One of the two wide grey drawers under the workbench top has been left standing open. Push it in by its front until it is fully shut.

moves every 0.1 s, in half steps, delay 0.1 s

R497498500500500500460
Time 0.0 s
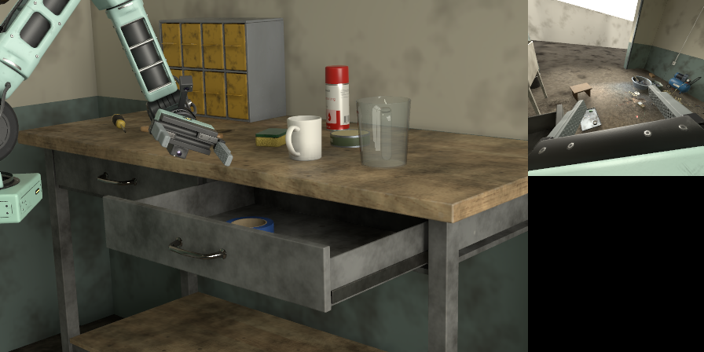C513 R467572626530517406414463466110e415485667

R490514505502498504460
R479540511506492511460
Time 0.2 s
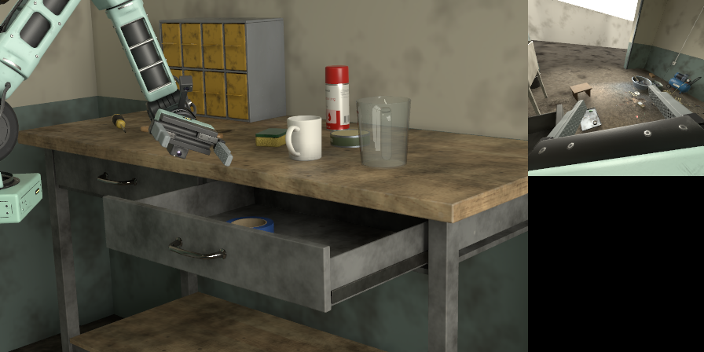C513 R467572626530518406414462466110e414485667

R467566519510488519460
R459582525513484525460
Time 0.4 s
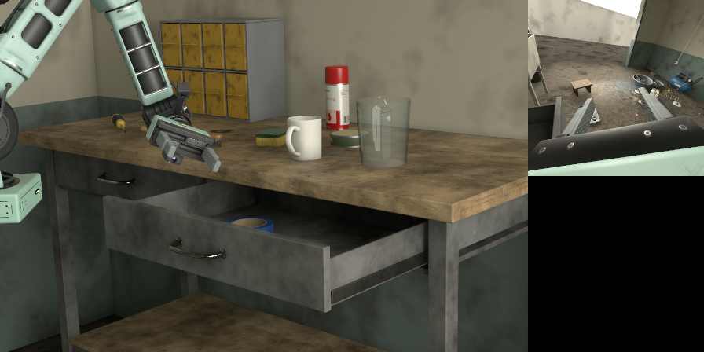C513 R464578628532521408417459462070e415486668

R452588532516482527460
R447588541518480527460
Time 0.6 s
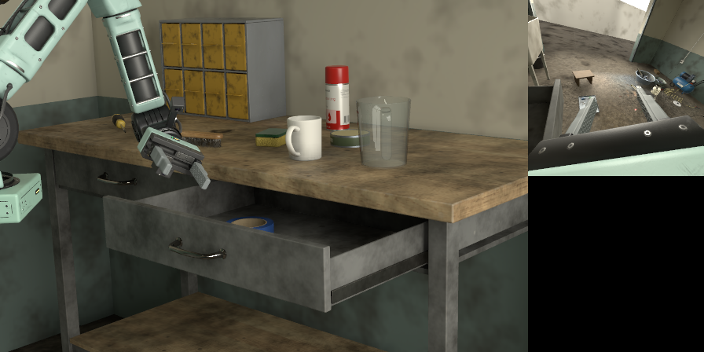C513 R460587630535528411424453455063e416488671

R443582548518480527460
R443576554518478527470
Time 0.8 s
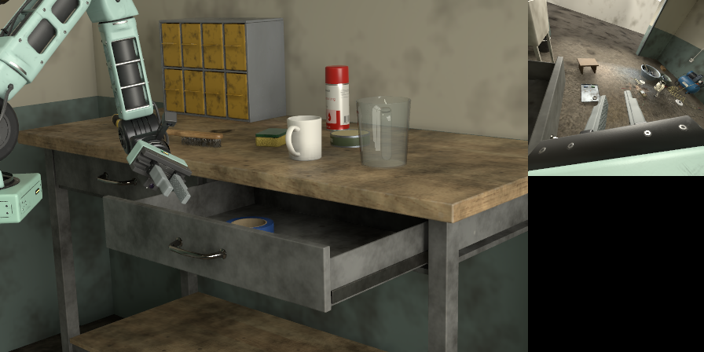C513 R454596635538538416432449447016e416490673

R444568557518478527500
R443562564520476526500
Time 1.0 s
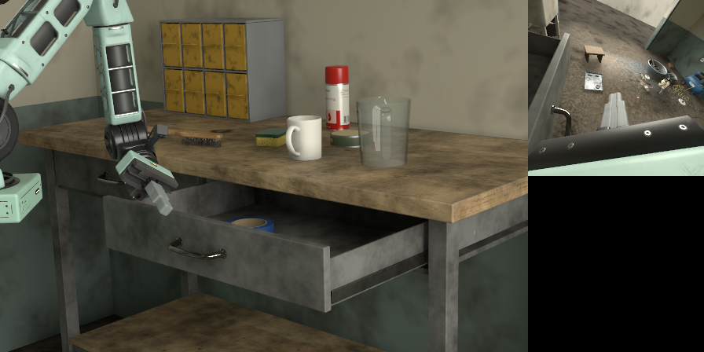C513 R449603640541546421442447439000e415492676

R443556567521476524500
R444552571521476522500
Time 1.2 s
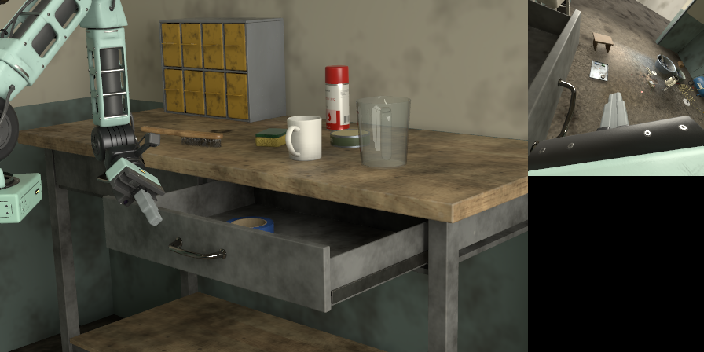C513 R443610647543555428452446430000e414493678

R446546572521474522500
R448542577522472520500
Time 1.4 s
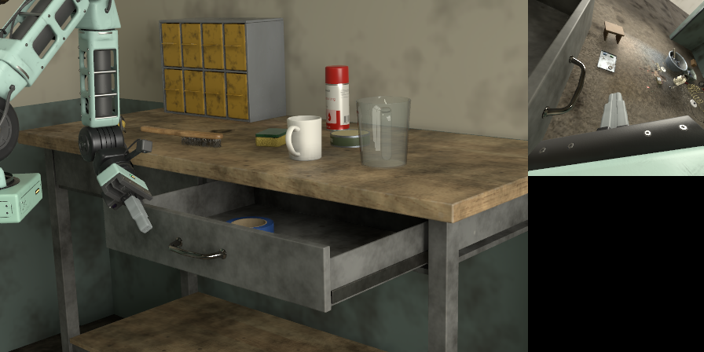C513 R437615654544563436463448423000e412493680

R452536578524474516500
R456534579525474514500
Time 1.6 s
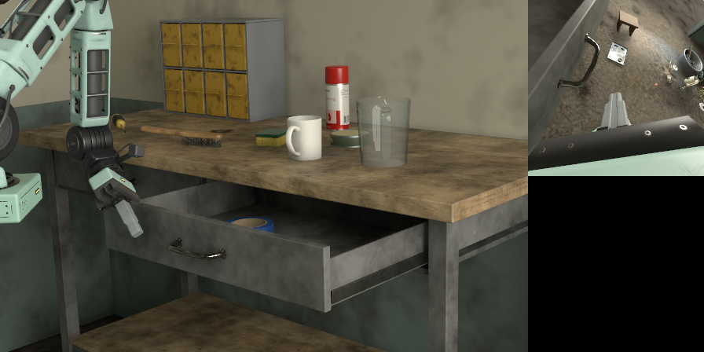C513 R432619662545571446475452416000e410493681

R464530576525472511500
R470526575525470509500
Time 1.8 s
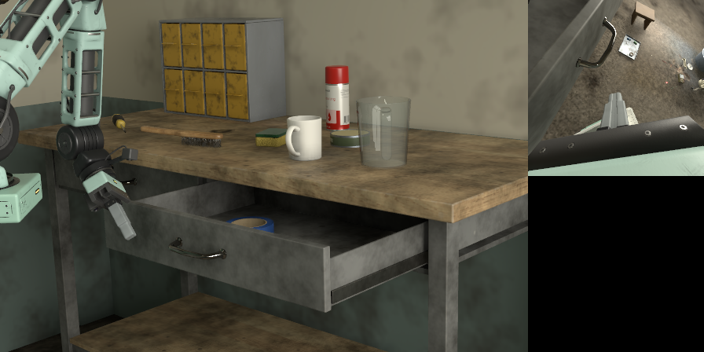C513 R427623670546577457485459410000e407493683

R478524572527470506500
R487522566527472503500
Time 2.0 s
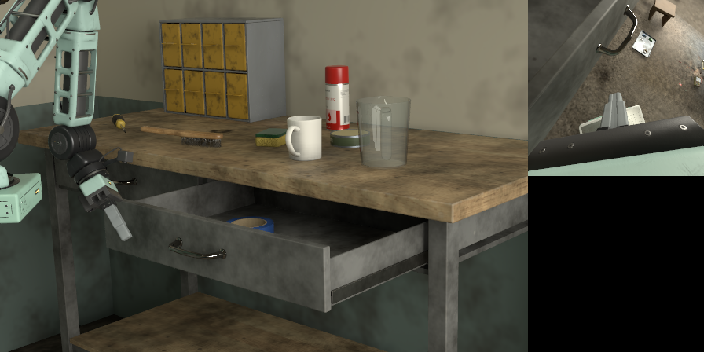C513 R424625678548582469496466406000e405493684

R498518560530472500500
R506516556530474497500
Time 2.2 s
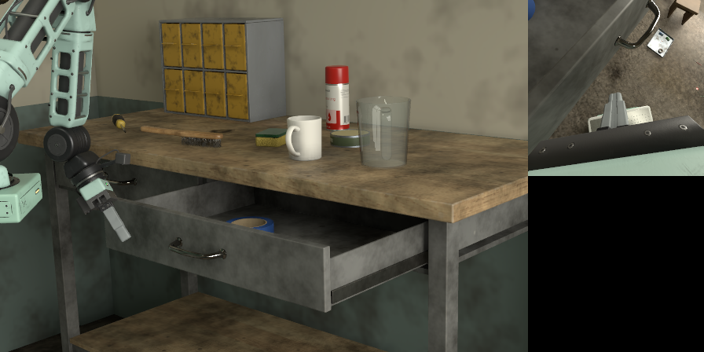C513 R423628684550585482506476403000e403494685

R514514545528476496500
R517512534525478493500
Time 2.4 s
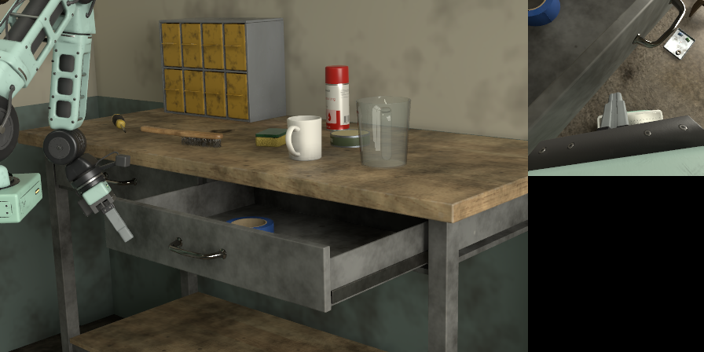C513 R424629690552585495514486402000e403495686

R518506524522482493500
R515502519518486495500
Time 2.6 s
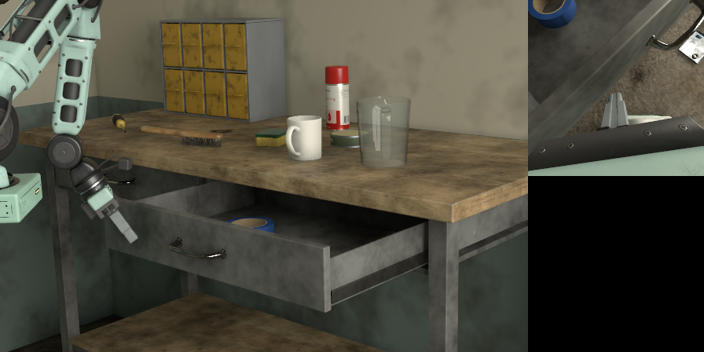C513 R426631693554584506521494402000e406497687

R517500518512492495500
R520500523505496497500
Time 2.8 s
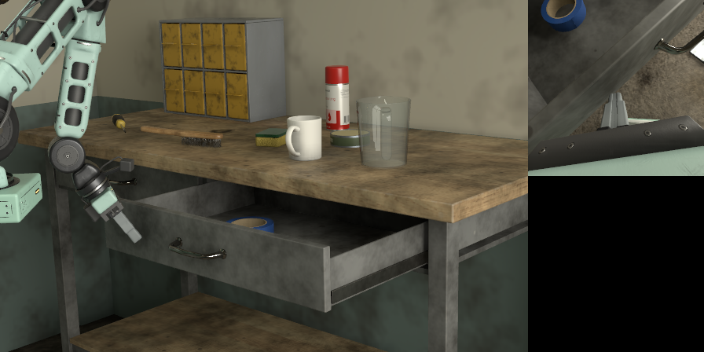C513 R428631695555583513525499403000e409498686

R520498520
hold
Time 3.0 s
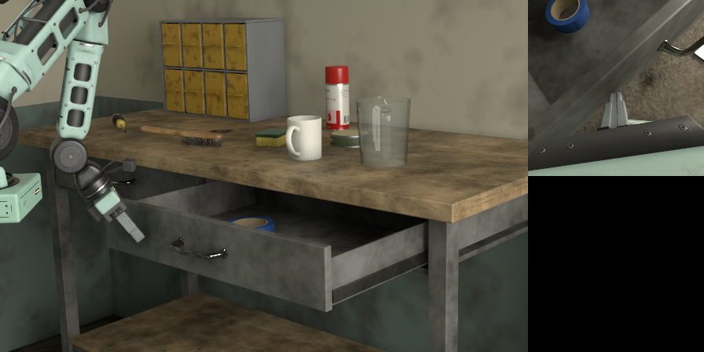C513 R430631697555582515526500403000e410499686

hold
hold
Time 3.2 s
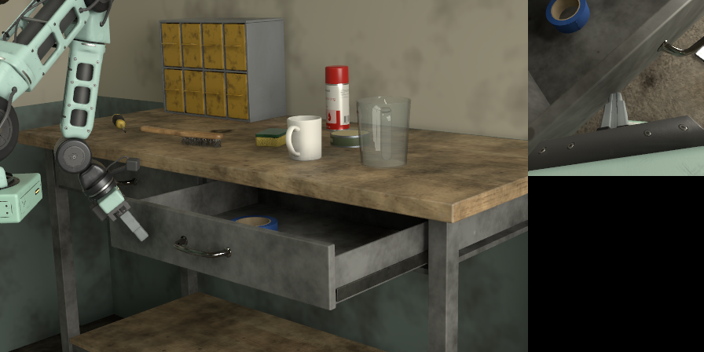C513 R431631698555582515526500403000e411499686

R518498519501500493500
R536500538504500487500
R557500559506500478500
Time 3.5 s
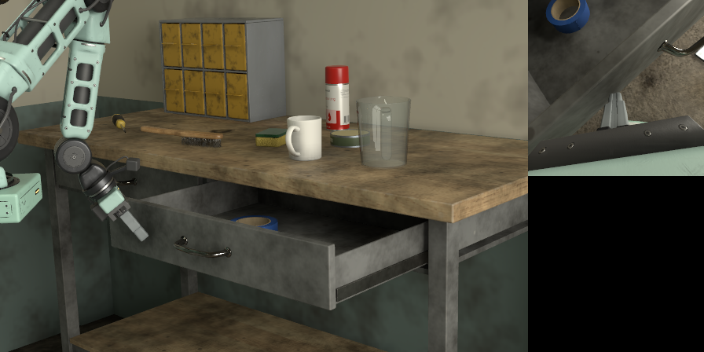C513 R431631698556582515526499403000e410499686

R564500566507500477500
R572500573507500474500
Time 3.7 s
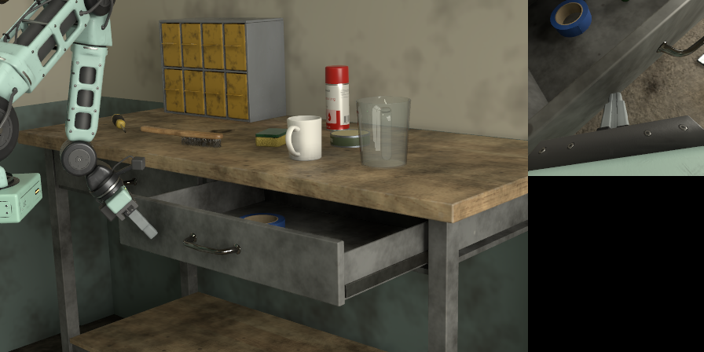C513 R437631704561577516526500403000e410501688

R573500574508500473500
R575500575507498471500
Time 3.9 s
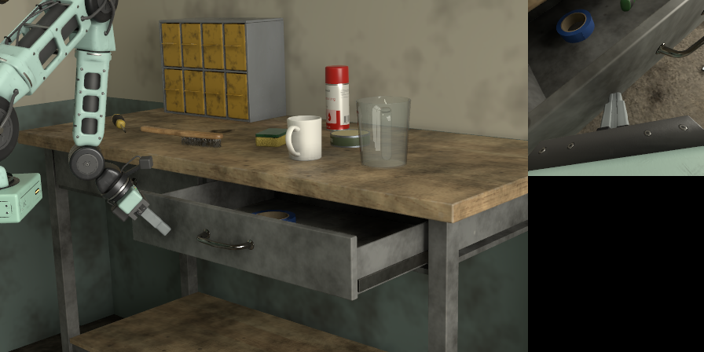C513 R444631711568571518526500403000e410505691

R573500574506498473500
R573500574507500474500
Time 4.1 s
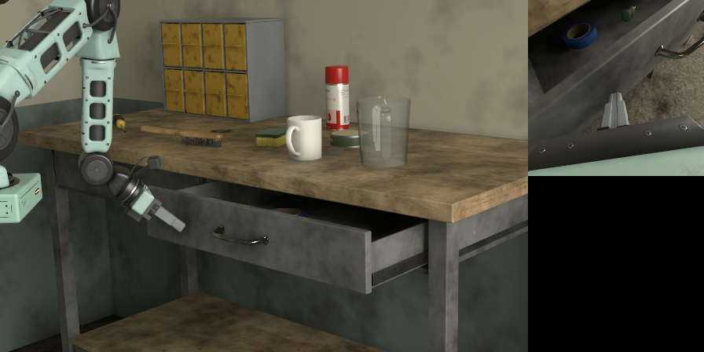C513 R451631718574564520526500403000e410510694

R572500573507500474500
R570500571507500474500
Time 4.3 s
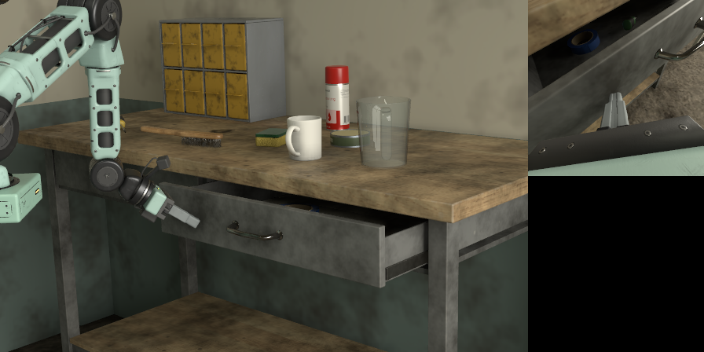C513 R459631726580556521526500403000e411515698

R567500569507500474500
R564500566506498476500
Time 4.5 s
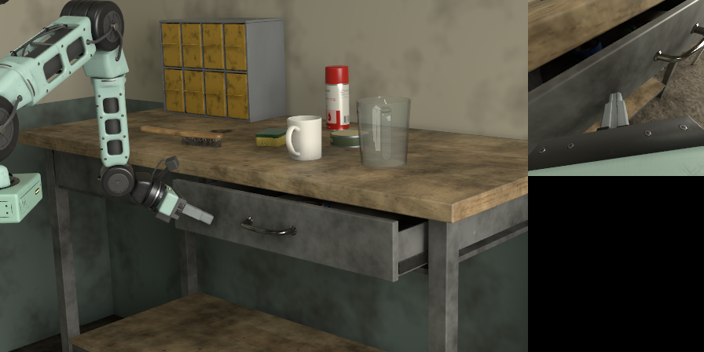C513 R466631734585548522526500403000e411521700

R557500559505498480500
R546500547505500486500
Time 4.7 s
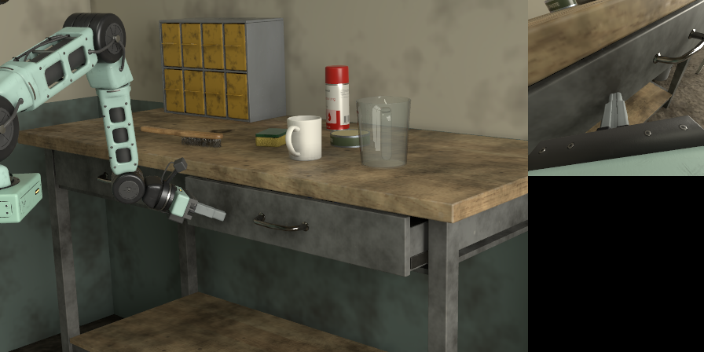C513 R473632741589540524526500403000e411527703

R536500538502500491500
R528500528501500496500
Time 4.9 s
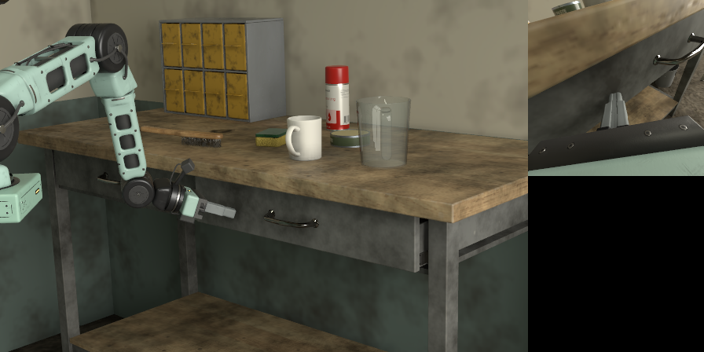C513 R478632746591534524526500403000e411532704

R521498522
R511498512
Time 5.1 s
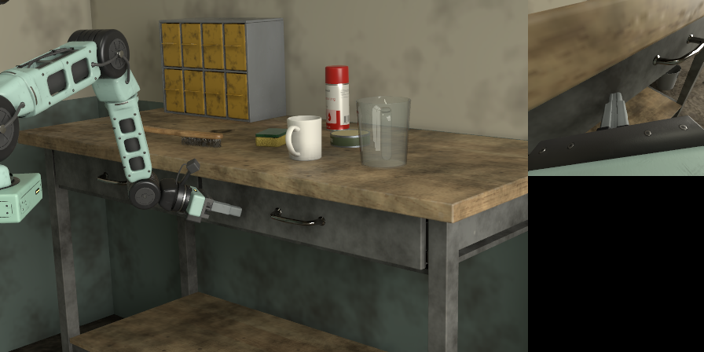C513 R481632749591532524526500403000e412534705

hold
hold
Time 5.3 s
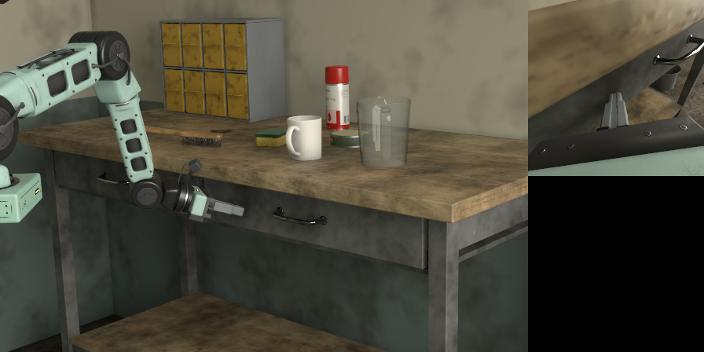C513 R482632750592532524525500403000e412535705

R482496484499498507500
R458494460498498514540
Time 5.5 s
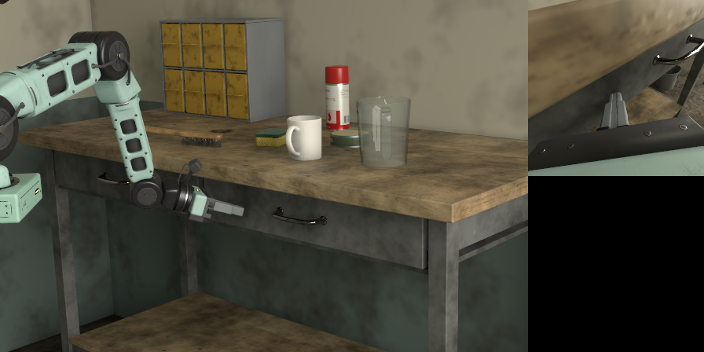C513 R482632750592532524525500403000e412535705

R436490437494500524540
R430484432492500530540
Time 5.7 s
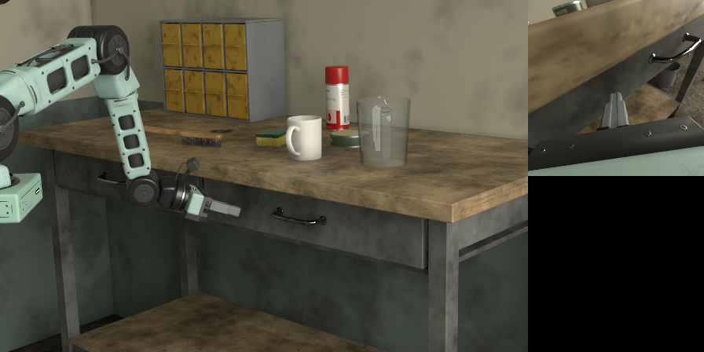C513 R478631746590537524526500403000e412530704

R433476437492500533540
R440472441491500535540
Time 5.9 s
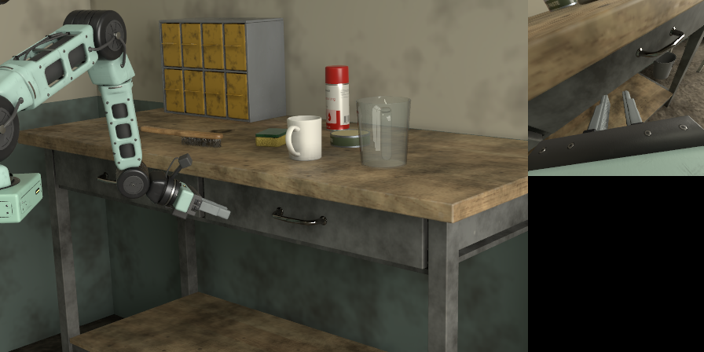C513 R471630739586546523526500403039e411522701

R448470450491500535540
R454468456492500533533
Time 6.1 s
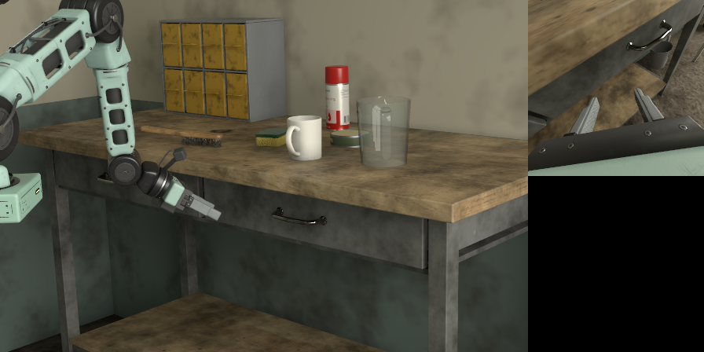C513 R465627733580557522526500403078e411513696

R463472467493500529500
R472476475493500523500
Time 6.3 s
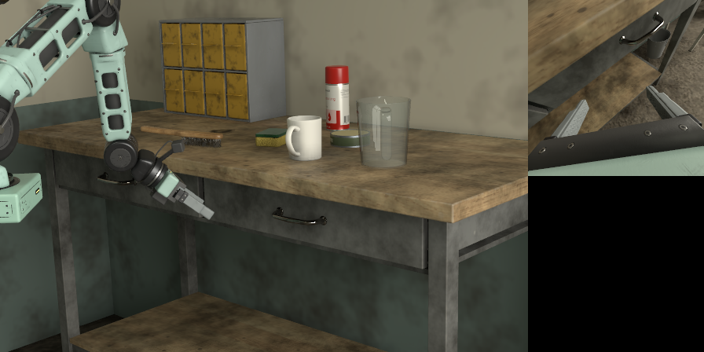C513 R461624729572566520526500404110e411505691

R484486485495500514500
hold
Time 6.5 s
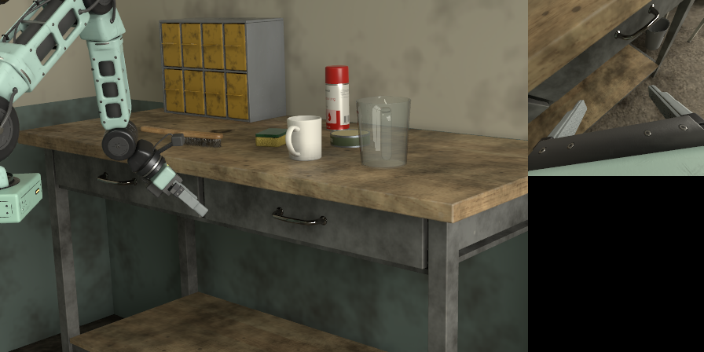C513 R458622726567572518526500404110e410499687

R499498499
hold
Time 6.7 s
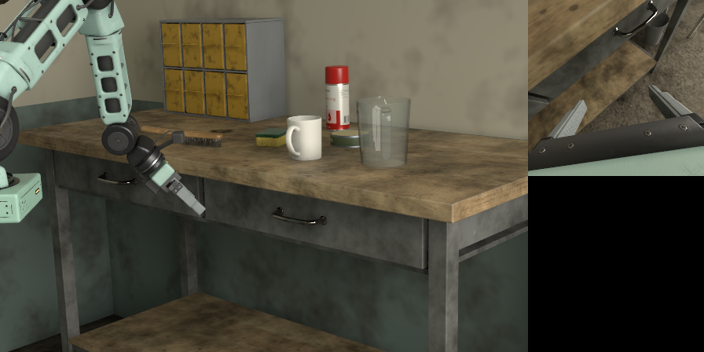C513 R457621725565574518526500404110e410498686

hold
hold
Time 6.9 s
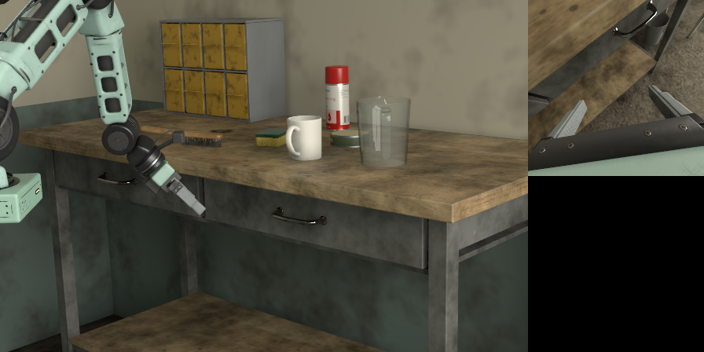C513 R457621725565574518526500404110e410498686

hold
hold
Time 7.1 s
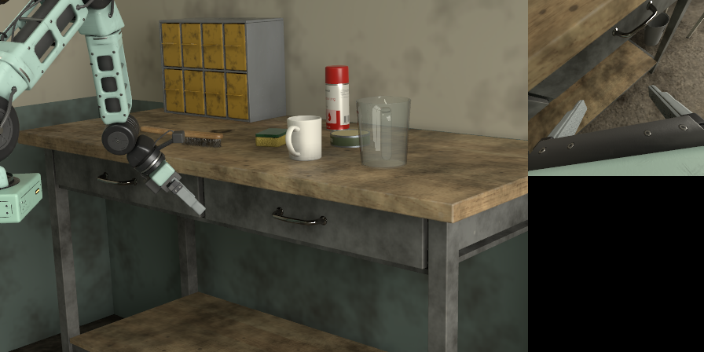C513 R457621725565574518526500404110e410498686

hold
hold
